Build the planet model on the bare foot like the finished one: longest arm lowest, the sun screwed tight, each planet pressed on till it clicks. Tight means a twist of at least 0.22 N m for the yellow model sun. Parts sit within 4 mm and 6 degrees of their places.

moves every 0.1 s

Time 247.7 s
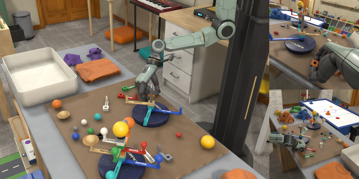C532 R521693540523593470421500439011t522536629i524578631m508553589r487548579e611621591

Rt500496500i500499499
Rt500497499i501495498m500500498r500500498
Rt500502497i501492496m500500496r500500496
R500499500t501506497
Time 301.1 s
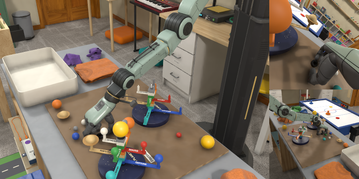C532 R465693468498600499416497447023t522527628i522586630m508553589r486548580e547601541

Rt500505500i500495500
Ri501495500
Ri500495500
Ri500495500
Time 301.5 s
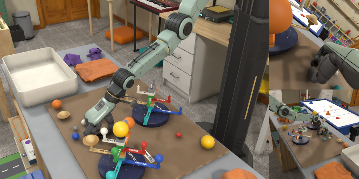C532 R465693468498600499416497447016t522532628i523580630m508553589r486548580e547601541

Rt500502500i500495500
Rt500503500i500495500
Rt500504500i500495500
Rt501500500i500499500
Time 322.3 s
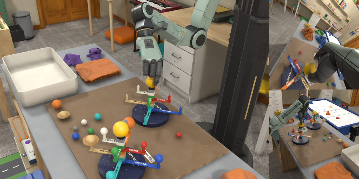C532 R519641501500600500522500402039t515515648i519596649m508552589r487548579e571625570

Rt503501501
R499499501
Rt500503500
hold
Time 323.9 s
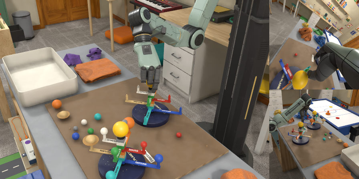C532 R516641490500600500521500402030t519525648i519596649m508552589r487548579e566622564

R499500529t497493500
R513501526t501492501
R523500515t503494501
R529501501t505496501
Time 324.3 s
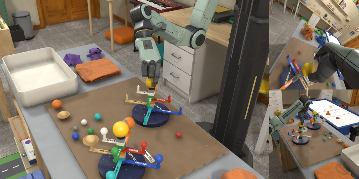C532 R519641500500600500522500402039t515515648i519596649m508552589r487548579e571625570

R526501487t505499501
R516501476
R501500472t503504500
R486500474t500507500
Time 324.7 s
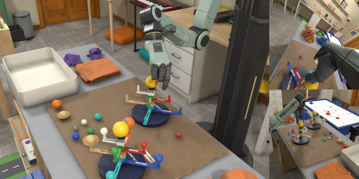C532 R527641492500600501521501402045t526510649i519596649m508552589r487548579e574625567

R475500484t495509499
R469501498t491505499
R473501513t493500499
R483500526t493495500
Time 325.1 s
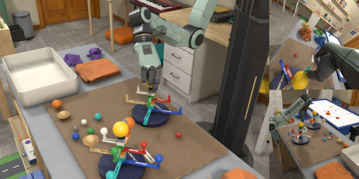C532 R516641489500600500521500402030t520525648i519596649m508552589r487548579e566622564

R498500530t496492501
R513501527t500492501
R516498519t502494501
R508494512t503497500
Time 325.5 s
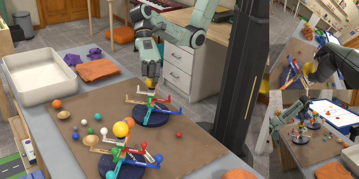C532 R519641501500600500522500402039t516515649i519596649m508552589r487548579e571625570

R500497507t503500500
R497507506t502502500
R498513505
R499513503
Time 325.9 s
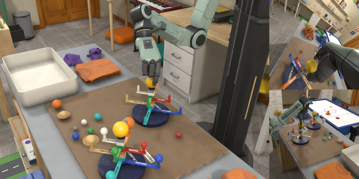C532 R518642503500600500522500402039t519516649i519596649m508552589r487548579e572625572

R500510501
R500505500
hold
R500500500
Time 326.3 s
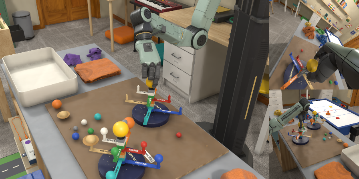C532 R518646504500600500522500402038t519516649i519596649m508552589r487548579e573626572

hold
Rt500503500i500497500
Rt500507500i500493500
Rt500510500i500490500
Rt500502500i500498500
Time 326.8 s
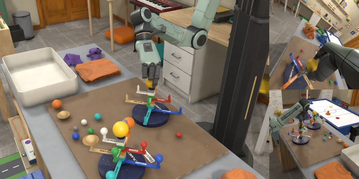C532 R518646504500600500522500402029t519523649i519590650m508552589r487548579e573626572

Rt501506499i501493499m500500498r500500498
Rt501514497i502485497m500500496r500500496
Rt502519496i503480496
Rm500500496r500500496
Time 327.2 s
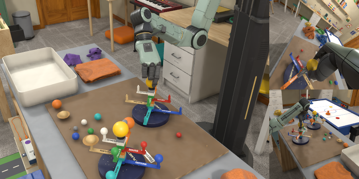C532 R518646504500600500522500402026t519525648i520588649m508552585r487548576e573626572

R500500500500504500500t502520496i503479496m500500496r500500497
R500500500500512500500m500500496r500500497
R500500500500521500500i502479496m500500496r500501497
R500501500500530500500t502521496m500500496r500501497
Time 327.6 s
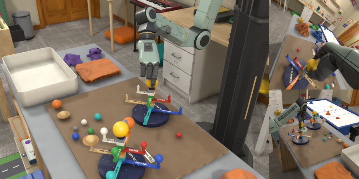C532 R518646503500600500504500400026t519524648i520588650m508552581r487549572e577627574

R500502500500536500500
R500502501500537501500m500501497r500501497
R500503501500536501500
R500504500500536500500
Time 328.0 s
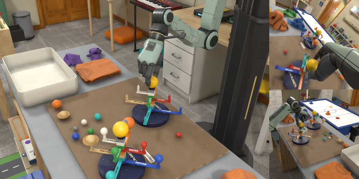C532 R518646503500600499445500417027t517525648i520588650m508553577r487550568e588630579

R500504500501533500500t504521496m500501499r500502499
R500504501501526500500
R499504501501517500500t507521496
hold
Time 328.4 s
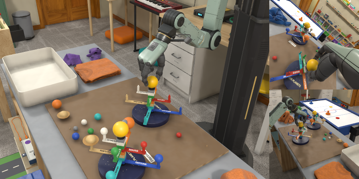C532 R518646503500600500421500439027t517524648i521588650m508554576r487552567e592630580

R500504501501502500500
hold
hold
R500504501500512500500
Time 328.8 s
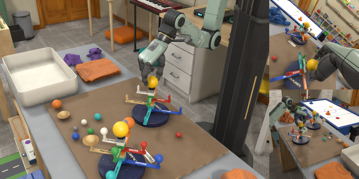C532 R518646503500600499419499441027t517524648i521588650m508554576r487552567e592630580

R500504502500524500500
R500504501501528499500
R500504501501528499500t508521496
R500504501501528500500
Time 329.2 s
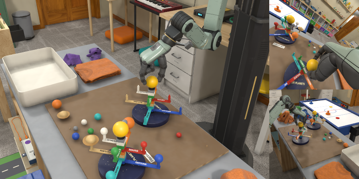C532 R518646503500600499404499473027t516524648i521588650m508554576r487552567e592630577

R501504502501527500500
R501504502501517499500
R500504501t510521496
hold
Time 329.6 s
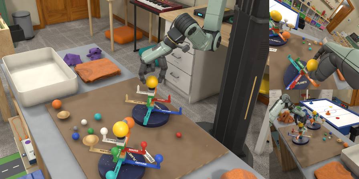C532 R518646503500600499400500497027t516524648i521588650m508554576r487552567e591629573

Rt512521496i500480496
R500504502501504500500
R500504502501511499500
R501504501501519499500
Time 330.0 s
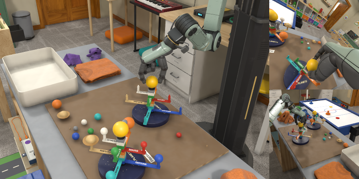C532 R518646503499600499400499503028t517524648i521588650m508554576r487552567e590629572

R501504501501523499500t512522496
R501504501501522499500
R501504501501515499500
hold
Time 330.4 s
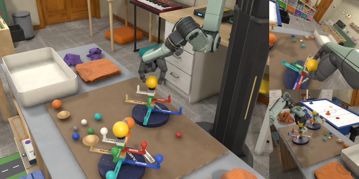C532 R518646503499600499404499530028t516524648i521588650m508554576r487552567e588628566

Rt514522495
hold
Rt511517497i500485497
Rt504506499i500495499
Rt500499500i500501500
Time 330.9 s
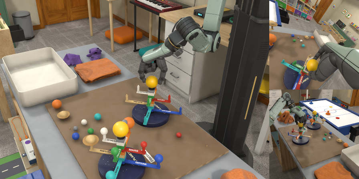C532 R518646504499600499405499530029t516524648i521589650m508554576r487552567e588628566

hold
Rt500499500
Rt500499500i501500500
R500501500t500497500i500502500
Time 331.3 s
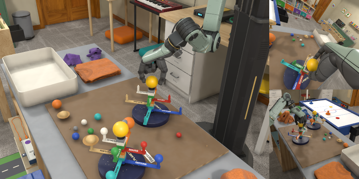C532 R518647504500600500405500532031t516522648i521591650m508554576r487552567e588628565

Rt502493500i500507500m500499504r500498503
Rt503495500i499507500m500498508r500497507
Ri499503500m500498509r500497508
R500498500m500500507r500499507
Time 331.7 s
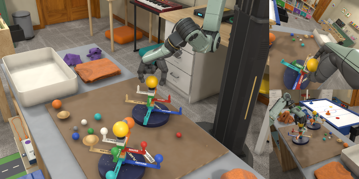C532 R518647504500600500405500532038t518517648i520597650m508552585r487549575e588627565

R500491500m500500505r500500505
R499482499t501500501m500500504
R491474491r500500502
R482469482
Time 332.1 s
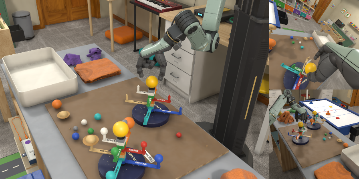C532 R516638501500600499405500532038t519516649i520596650m508552589r487549579e585626561

R471471475501502500500
R461477475501506500500
R452490485500513500500
R447503498499520500500
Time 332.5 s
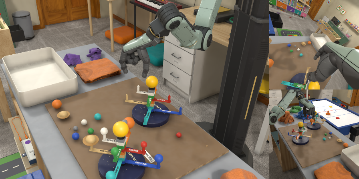C532 R497631493501600501411500545038t519517649i520596650m508552589r487549579e571616545

R448511508499523501500
R451516513500524501500
R456518514500523501500
R460518514500521501500
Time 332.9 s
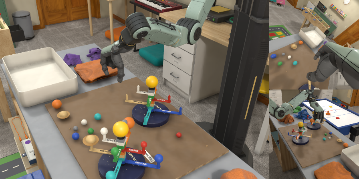C532 R476637498501600501432500574038t519517649i520596650m508552589r487549579e557606539

R466516513500518501500
R475512511499513501500
R486508507499508501500
R495503503
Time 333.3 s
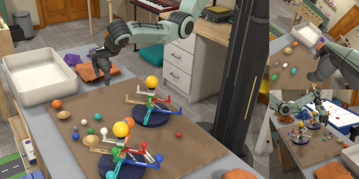C532 R467642501501600500446500584038t519517649i520596650m508552589r487549579e548598537

R499500501500501501500
R500500500
hold
R500502500
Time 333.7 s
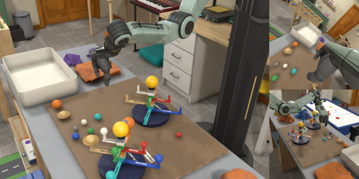C532 R467642501500600500447500585038t519517649i520596650m508552589r487549579e548598537

R500506500e500506500
R501512500e500514500
R501519500e500519500
R500524500e500520500
